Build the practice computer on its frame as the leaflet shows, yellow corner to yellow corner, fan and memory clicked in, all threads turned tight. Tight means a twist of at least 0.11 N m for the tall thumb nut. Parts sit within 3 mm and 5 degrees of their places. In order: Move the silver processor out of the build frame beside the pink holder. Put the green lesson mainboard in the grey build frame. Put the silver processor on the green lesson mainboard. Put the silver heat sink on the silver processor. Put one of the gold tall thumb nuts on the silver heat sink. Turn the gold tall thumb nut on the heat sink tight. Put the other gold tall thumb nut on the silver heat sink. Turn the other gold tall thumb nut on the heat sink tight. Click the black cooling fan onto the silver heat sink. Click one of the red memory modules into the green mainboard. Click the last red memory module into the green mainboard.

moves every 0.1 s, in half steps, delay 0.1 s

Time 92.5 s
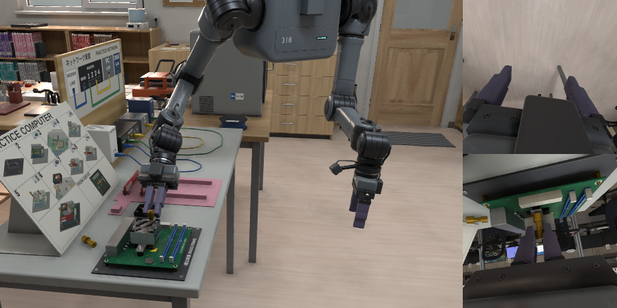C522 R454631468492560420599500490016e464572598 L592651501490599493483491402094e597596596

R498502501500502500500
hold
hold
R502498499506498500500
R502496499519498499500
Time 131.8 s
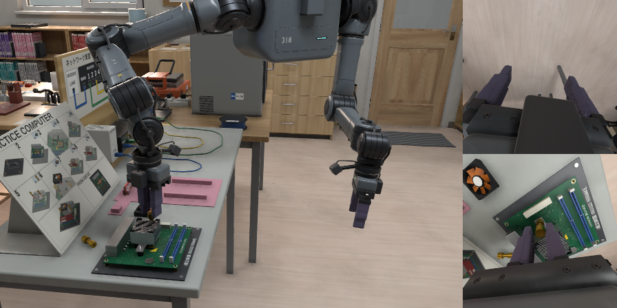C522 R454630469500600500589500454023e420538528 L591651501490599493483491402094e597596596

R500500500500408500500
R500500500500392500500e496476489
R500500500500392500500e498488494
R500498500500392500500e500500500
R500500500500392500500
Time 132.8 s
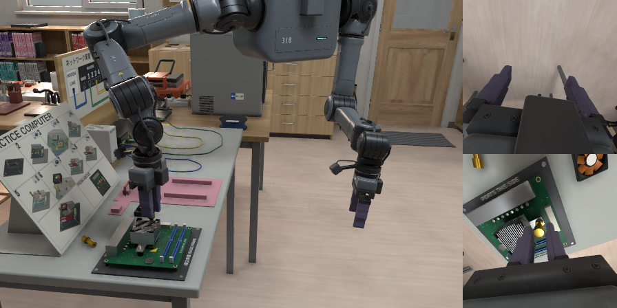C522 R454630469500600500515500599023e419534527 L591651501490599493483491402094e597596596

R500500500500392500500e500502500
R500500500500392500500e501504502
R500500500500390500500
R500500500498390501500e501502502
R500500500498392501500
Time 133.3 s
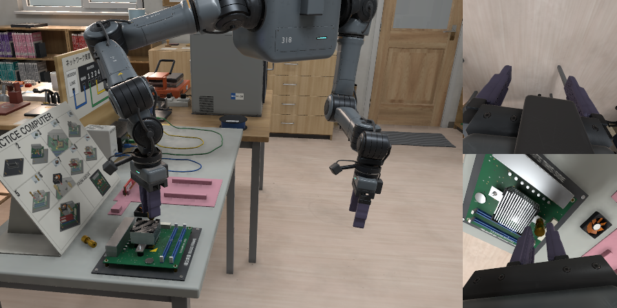C522 R454630468500600500416500554023e419534527 L591651501490599493483491402094e597596596

R501500502500392500500e499496498
R500496500500398500500e501508504
R499482498500438500500
R496468500500478500500
R478468498500486500500
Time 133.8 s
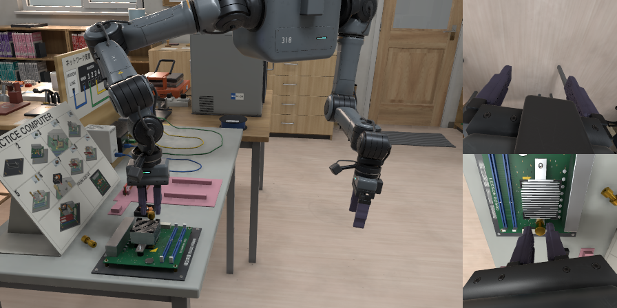C522 R454627469500600500401500487023e419535528 L592651501490599493483491402094e597596596

R462478496500478500500
R448498494500472500500
R441516491500468500506
R436522490500464500500
R436522490500464500500
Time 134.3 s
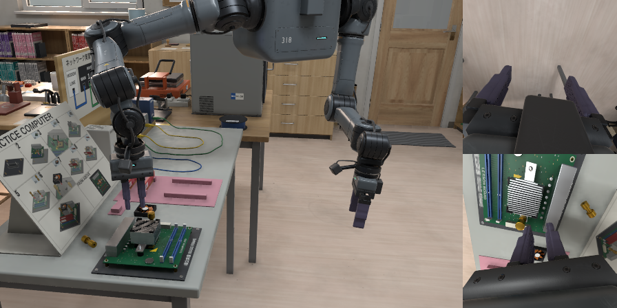C522 R440626467500600500408500460023e418534532 L591651501490599493483491402094e597596596

R436520490500464500500e501510504
R436522490500464500500e503512501
R439522492500464500500e504510499
R439520492499466503500e505512496
R447518491498470501500e503508492
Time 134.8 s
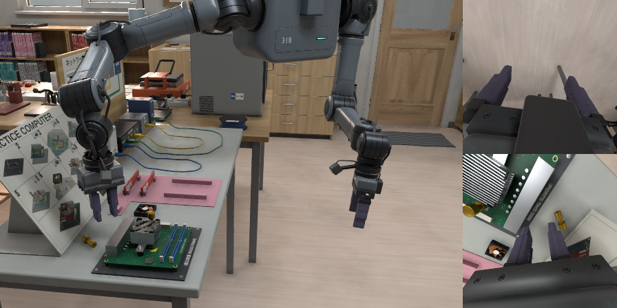C522 R422632464500600500427500432029e419536532 L591651501490599493483491402094e597596596

R455516494500474500500
R466510496500480500500
R477508496500488500500
R489504498499494503500
hold
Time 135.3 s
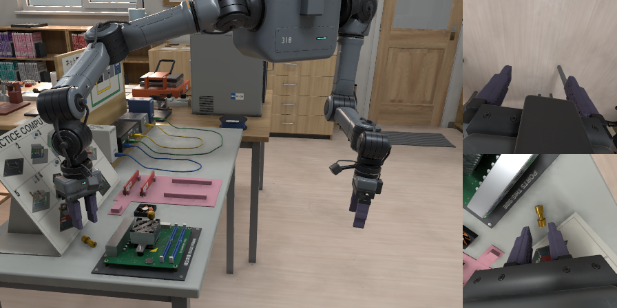C522 R414635463500600500439500421029e419536529 L591651501490599493483491402094e597596596

R501500502500500500500
R500500500
hold
R500502500
R502516499
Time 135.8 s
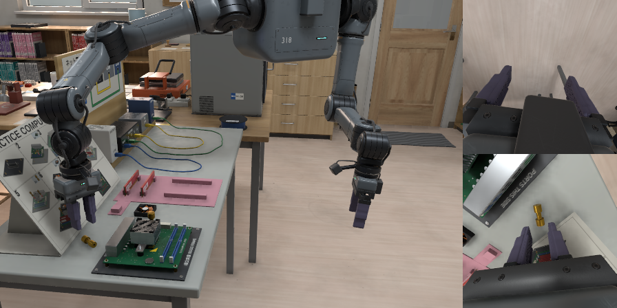C522 R414635463500600500439500421029e419536529 L591651501490599493483491402094e597596596

R501532497500502500500
R501542497
R499546498
R499538498
R499526498
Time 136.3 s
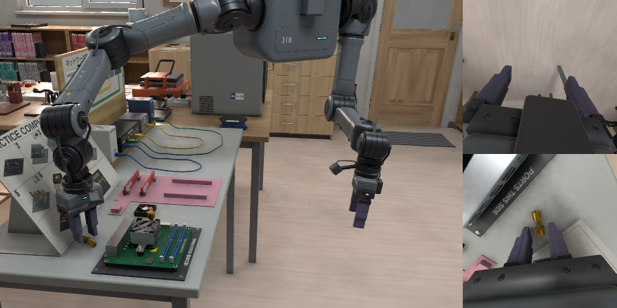C522 R414647462500600500438500421029e421539525 L591651501490599493483491402094e597596596

R500514500
hold
hold
R500500500500500500471
hold
hold
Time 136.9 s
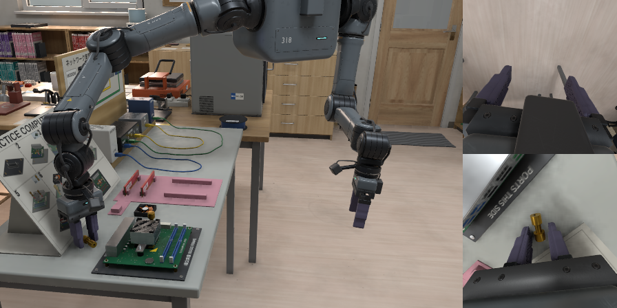C522 R414648462500600500438500421029e421539524 L591651501490599493483491402094e597596596

hold
hold
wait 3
R500494500500502500500
R500490500500506500500
R503490501500516500500
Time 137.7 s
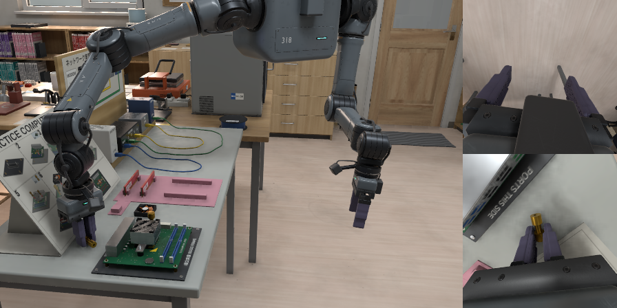C522 R414647462500600500437500422016e421539525 L591651501490599493483491402094e597596596

R505494502500528500500
R505496502500536500500
R503496503500538500500
R505498502500538500500
R505500502500538500500
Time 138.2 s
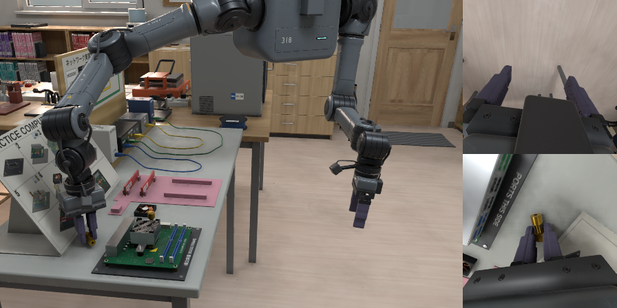C522 R415645463500600500417500444016e421542528 L591651501490599493483491402094e597596596

R505500502500538500500e504520511
R503500503500536500500
R505500502500536500500
R505500502500538500500
R505500502500538500500
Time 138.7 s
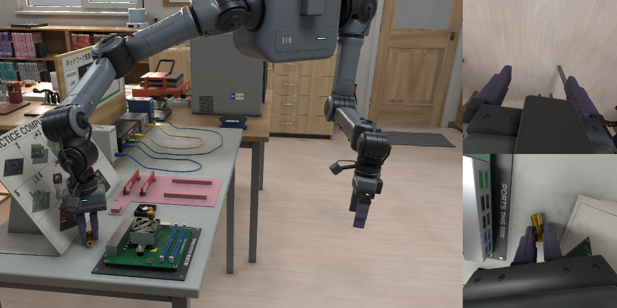C522 R417646464500600500403500477016e422546530 L591651501490599493483491402094e597596596

R506502504500536500500
R503504503500536500500
R503506503500532500500
R503508501500520500500
R500508500500508500500
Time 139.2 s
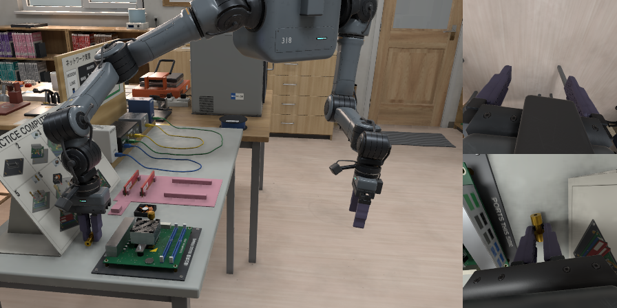C522 R418647465500600500400500510016e423550532 L591651501490599493483491402094e597596596

R500506500
hold
hold
hold
R500500500500500500510
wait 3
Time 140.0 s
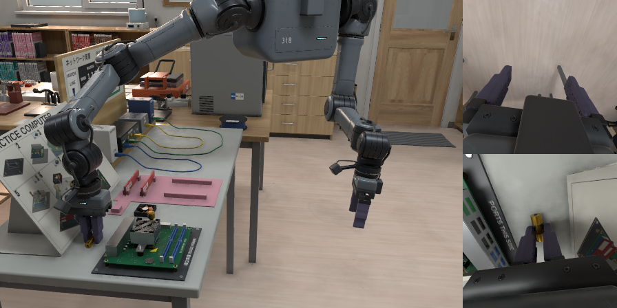C522 R418648465500600500401500511016e424550532 L591651501490599493483491402094e597596596

hold
hold
R500500500494500500500
R501498497479500502500
R499498498471500503500
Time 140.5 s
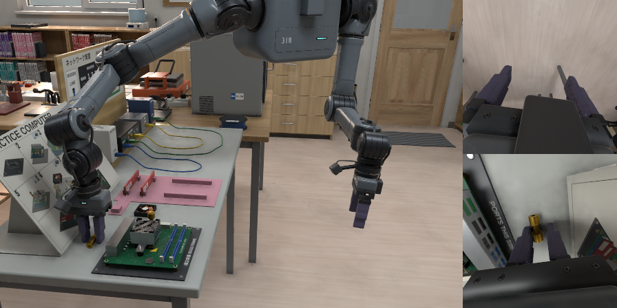C522 R418648464500600496401500511026e423551537 L591651501490599493483491402094e597596596

R498496501469500503500e504520587
R499494498467500504500
R499496496467500504500
R499496498467500502500
R499496498467500502500
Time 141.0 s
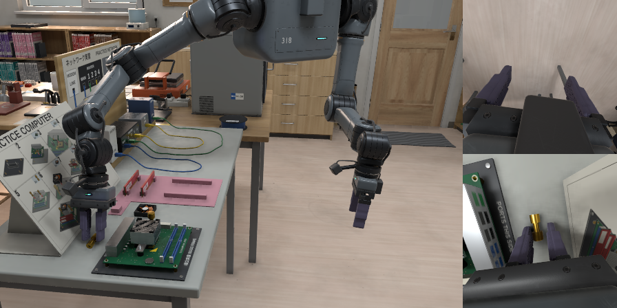C522 R418646464497594466401500511026e426556559 L591651501490599493483491402094e597596596

R500496500467500504500
R502498499467500504500
R502498499467500502500
R500498500467500502500
R500498500467500504500
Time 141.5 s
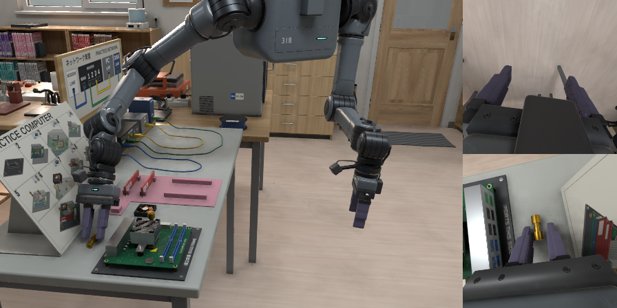C522 R418645464494577437401501511026e433561576 L591651501490599493483491402094e597596596

R500498500465500505500
R501500502474500504500
hold
hold
hold
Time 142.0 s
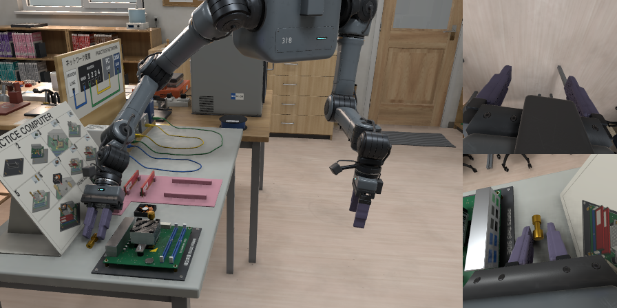C522 R418645464492565424401500510026e439565582 L592651501490599493483491402094e597597596

hold
R504498499
R507498497497500499474
hold
hold
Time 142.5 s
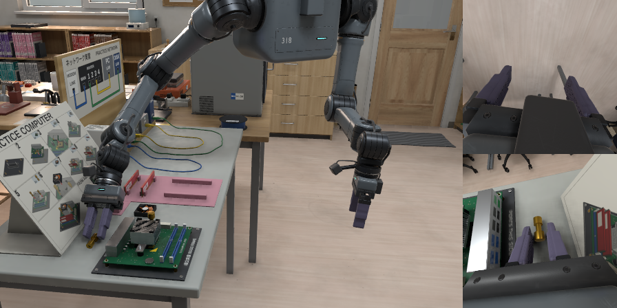C522 R419645463492564423401500511026e440565582 L591651501490599493483491402094e597597596

hold
hold
hold
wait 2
R500484500
R501466497502500499500e495488508
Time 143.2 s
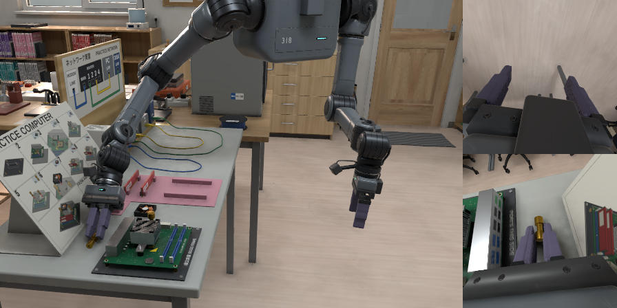C522 R419645463492564424401500510016e440564582 L591651501490599493483491402094e597597596

R505454490506502498500e498492505
R511452479509506496500e503506497
R521460460518512491500e493512466
R530472445525518486500
R534480438528520485500
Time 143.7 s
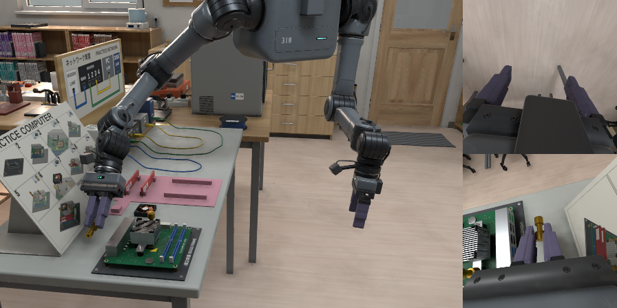C522 R422634457491572431402504517016e437565576 L592651501490599493483491402094e597596596

R534486439528520485500
R534488444528520485500
R533490446528520485500e479496379
R532490449528520485500
R532490451528520485500
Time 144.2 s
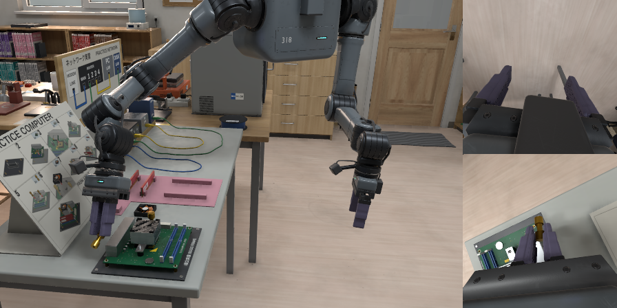C522 R432630440492590457409511540016e432565545 L591651501490599493483491402094e597597596

R534490455528520483500e502474377
R534490461529518480500e499452380
R530490467529518480500e497436387
R528490472529516480500e503432396
R529490480529516480500e513438407
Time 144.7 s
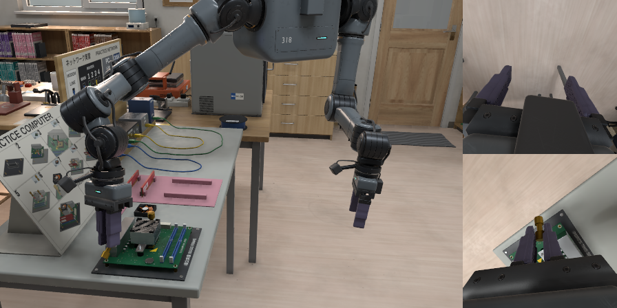C522 R440628430502598480419513557016e432552513 L591651501490599493483491402094e597596596

R527490487527516481500e524450418
R521492494523512482500e525462437
R517494500519508484500e520462447
R515496505518506486500e520460452
R511496506516506487500e519462456
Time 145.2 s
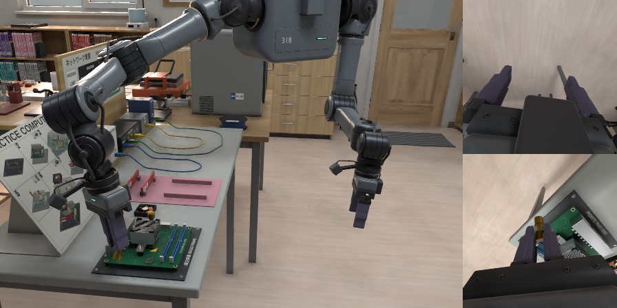C522 R446625428518598501428512569016e438540496 L591651501490599493483491402094e597596596

R510498509515504488500e519468465
R508498514515504490500e520474469
R508498516515504490500e523476465
R507498517515504490500e526480468
R506498521517502489500e533484468
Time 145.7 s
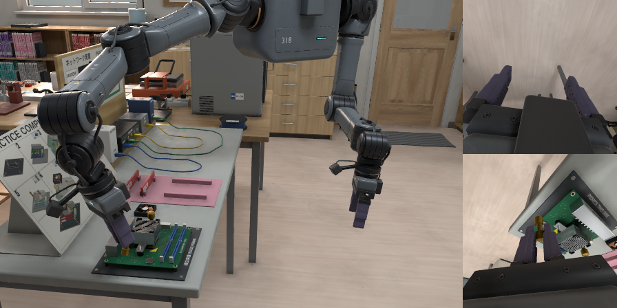C522 R449624431530594515433509574016e443533487 L591651501490599493483491402094e597596596

R508500525517502489500e536488467
R505498524517502489500e541490467
R502498527517502489500e544496470
R502496532517502489500e549510470
R502496532517502489500e543512477
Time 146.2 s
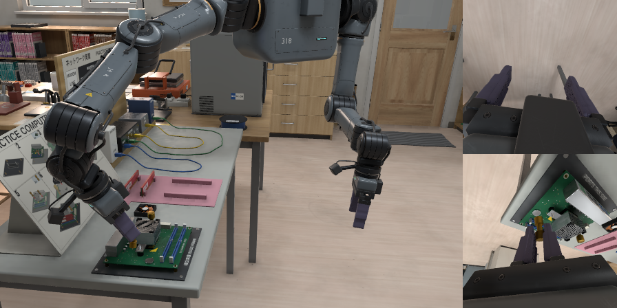C522 R451624437540587528436505576016e455532478 L591651501490599493483491402094e597596596

R503504529517502489500
R503514529515500490500
R501522525512500493500
R499524513507500497500
R500518504
